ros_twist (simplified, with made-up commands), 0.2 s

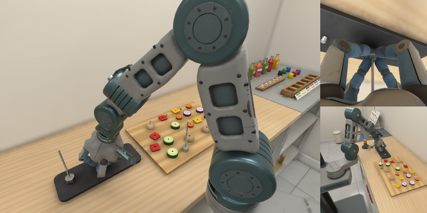R 573 241 41, 38 15 -91, 35 89 29, 20, tips 0 -22 155, 17 0 153, 0 17 154, -18 0 154. Base. Camera 115 343 516, 67 -53 -52, -62 -78 -1

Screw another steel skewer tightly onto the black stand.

twist: {linear: {x: 0.000, y: 0.000, z: 0.000}, angular: {x: 0.00, y: 0.00, z: 0.00}}
gripper: {position: 0.042}
thumb: {thumb_x: 0.000, thumb_y: -0.012, thumb_z: 0.004}
index: {index_x: 0.027, index_y: 0.000, index_z: 0.010}
middle: {middle_x: 0.000, middle_y: 0.015, middle_z: 0.005}
ring: {ring_x: -0.026, ring_y: 0.000, ring_z: 0.008}
cmd_vel: {linear: {x: 0.001, y: 0.000}, angular: {z: 0.00}}
